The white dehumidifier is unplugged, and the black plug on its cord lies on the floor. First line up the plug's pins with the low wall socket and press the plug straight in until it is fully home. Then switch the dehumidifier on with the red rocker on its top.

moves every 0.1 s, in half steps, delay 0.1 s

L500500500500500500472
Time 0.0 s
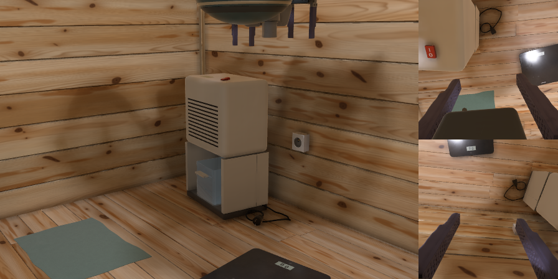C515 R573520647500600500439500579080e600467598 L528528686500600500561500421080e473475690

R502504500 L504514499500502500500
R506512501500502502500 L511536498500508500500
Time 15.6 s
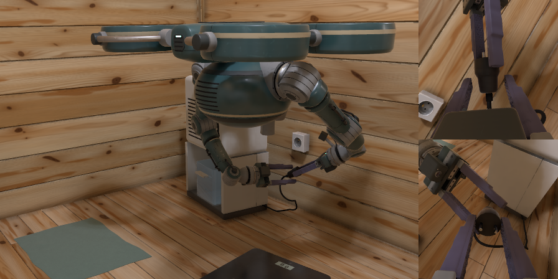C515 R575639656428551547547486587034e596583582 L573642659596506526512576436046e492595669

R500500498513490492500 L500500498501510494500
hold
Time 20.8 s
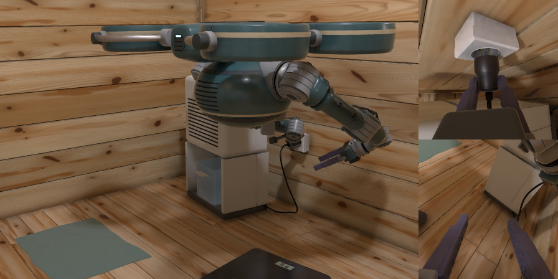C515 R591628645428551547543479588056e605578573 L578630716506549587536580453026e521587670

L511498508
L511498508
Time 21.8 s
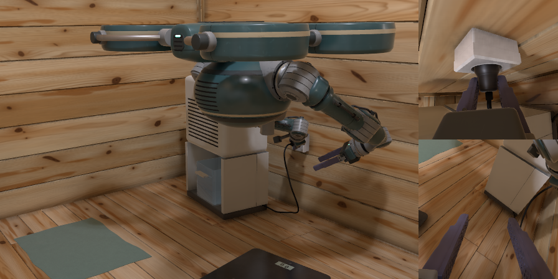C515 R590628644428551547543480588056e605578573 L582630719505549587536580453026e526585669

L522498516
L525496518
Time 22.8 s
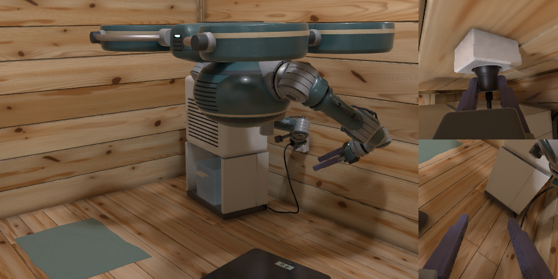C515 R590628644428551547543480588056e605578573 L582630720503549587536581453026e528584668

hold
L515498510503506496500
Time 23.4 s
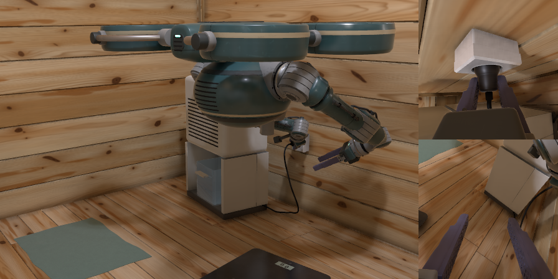C515 R591628644428551547543480588056e605578573 L582630720505548587536581453026e526585669

hold
L502498500
L498498498
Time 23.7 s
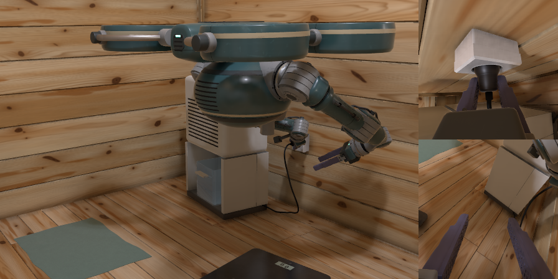C515 R591628644428551547543480588056e605578573 L582630720505548587536581453026e526585669

hold
hold
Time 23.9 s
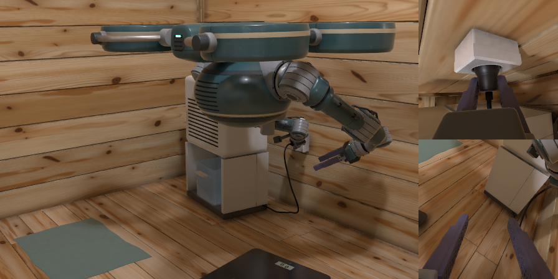C515 R591628645428551547543479588056e605578573 L582630720506548587536581453026e525586669

hold
hold
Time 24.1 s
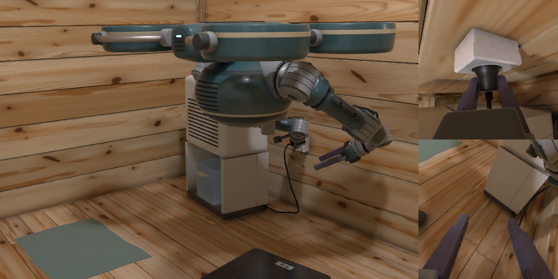C515 R591628645428551547543479588056e605578573 L582630720506548587536581453026e525586669

hold
L498500500500500500500
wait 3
L498500500500500500520
hold
hold
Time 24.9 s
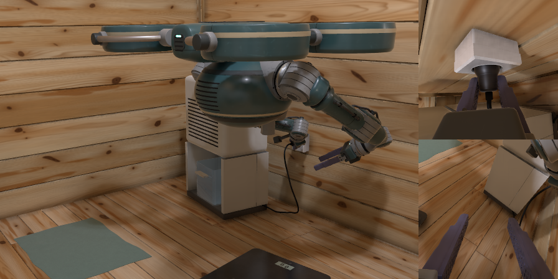C515 R591628645428551547543479588056e605578573 L582630720506548587536581453026e525586669

hold
hold
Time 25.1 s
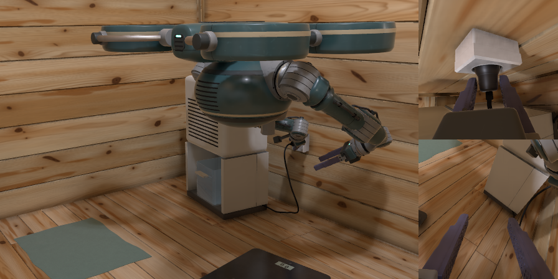C515 R591628645428551547543479588056e605578573 L582630720506548587536581453037e525586669

hold
L501498496
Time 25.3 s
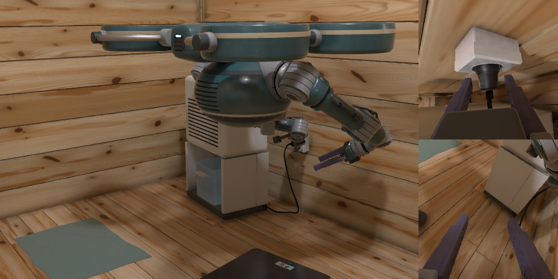C515 R591628645428551547543479588056e605578573 L582630720506548587536581453046e525586669

L500492486
L498484473
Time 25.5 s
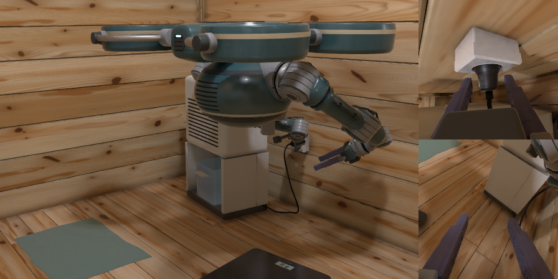C515 R591628645428551547543479588056e605578573 L582629719506548587536581453046e525586669

L495476455
L491474444496500497500
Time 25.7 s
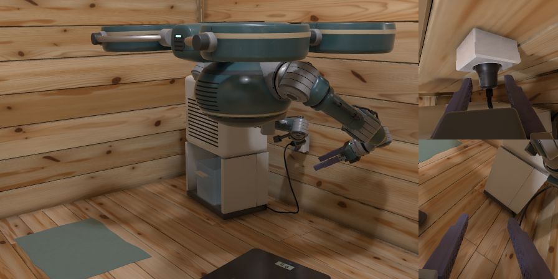C515 R591628645428551547543479588056e605578573 L582628716506548587536581453046e524586669

L483480441490502496500
L477492456483502493500
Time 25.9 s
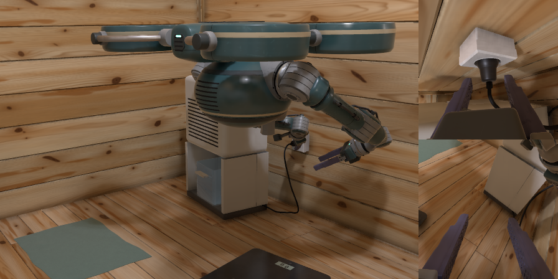C515 R591628645428551547543479588056e605578573 L581625710507549587537580452046e522587669

L475508478479500493500
L481514495481500493500
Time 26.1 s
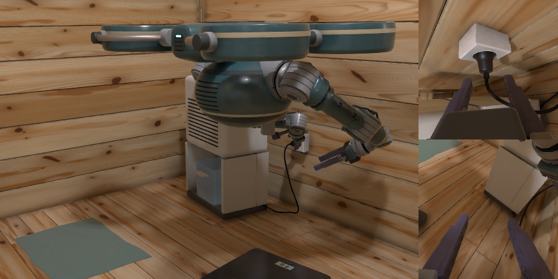C515 R591628644428551547543479588056e605578573 L579624707508553584537577448046e521588670

L488512502488500496500
hold
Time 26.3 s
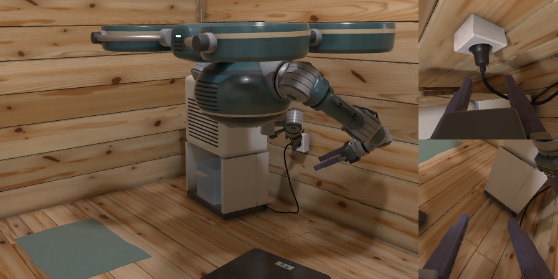C515 R591628645428551547543479588056e605578573 L577626706510559580539571442046e517588671

hold
hold
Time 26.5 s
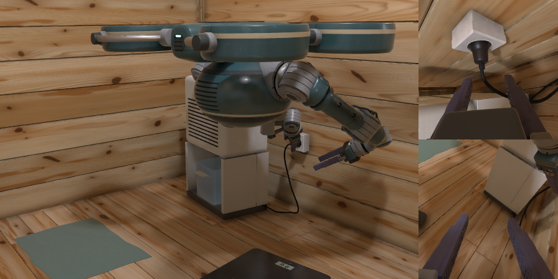C515 R591628645428551547543479588056e605578573 L576626706510560579540571441046e517588672

hold
R500496500 L500496500
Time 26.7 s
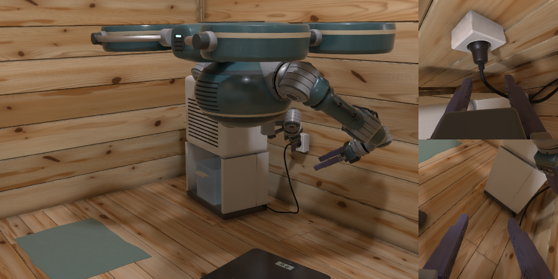C515 R591628644428551547543479588056e605578573 L577626706510560579540571442046e517588672

R500488500e500488500 L500488500e502486502
R500476500e500474500 L502476500e502472502
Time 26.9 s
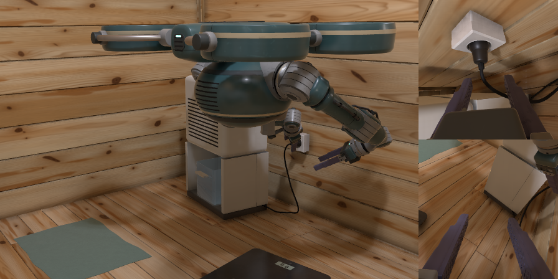C515 R591627644428551547543480588056e605578572 L577626706510560579540571442046e517588672

R500464500e498462502 L502464500e500460500
R500454500e500454500 L500454500e500454500
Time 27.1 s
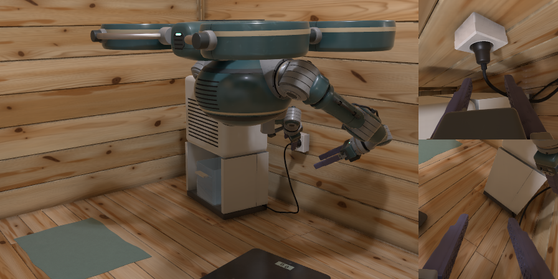C515 R591625644428551547543479588056e605574572 L577623706510560580540571442046e517584672

R500446500e503450496 L500446500e500450502
R500440500e505448493 L500440500e499450504
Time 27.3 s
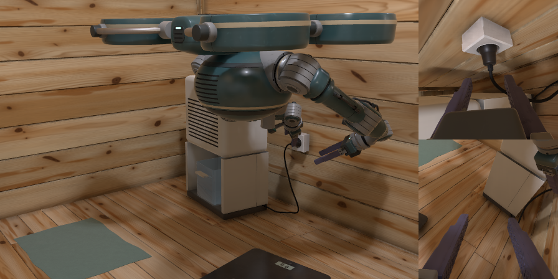C515 R591621644428551547543479588056e605572573 L577620706510560579540571442046e517582672

R500444500e503452494 L500444500e500452502
R500450500e500454498 L500450500e500452500
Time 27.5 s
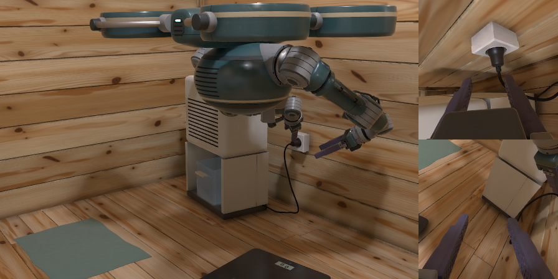C515 R591614644428551547543479588056e606565572 L577613706510560579539571442046e517575672

R500454500e500454500 L500454502e500452500
R498456500e500454502 L500456500e500454500
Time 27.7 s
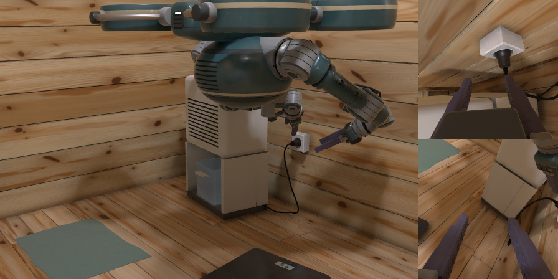C515 R591609644428551547543479588056e606560572 L577608706510560579540571442046e517570672

R500454500e500454500 L500454500e500454500
R500456500e500454502 L500456500e500456500
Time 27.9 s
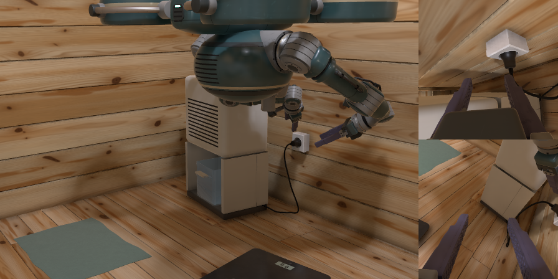C515 R591605644428551547543479588056e606556572 L577604706510560579540571442046e517566672

R500456500e500456502 L500458500e498456500
R500454500e500454500 L500456500e500456500
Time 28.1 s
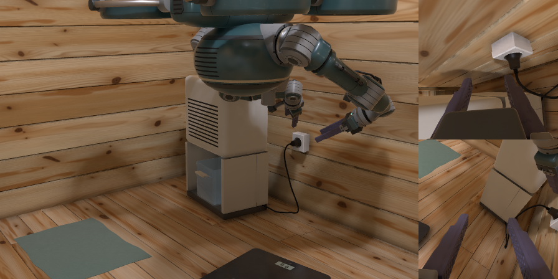C515 R591601644428551547543479588056e606552572 L577599706510560579540571442046e517561672

R500456500e500456500 L500456500e500454500
R500458500e498456502 L500456500e500454500
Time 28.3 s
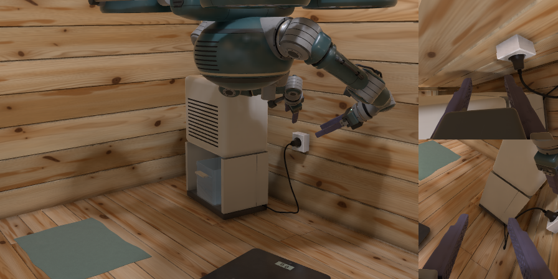C515 R591596644428551547543479588056e606547572 L577595706510560579540571442046e517557672

R500458500e498456502 L500456500e498456500
R498454500e500454500 L498454500e498456500
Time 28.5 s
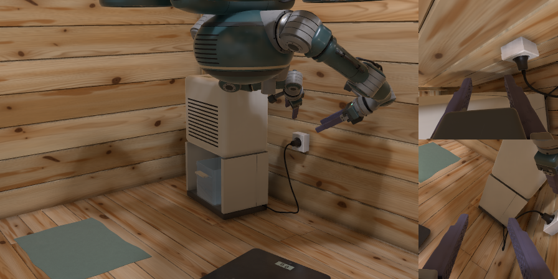C515 R591592644428551547543479588056e605543572 L577591706510560579540571442046e517553672

R498452500e500452498 L500452500e500454500
R500452500e500452500 L500452500e500452500
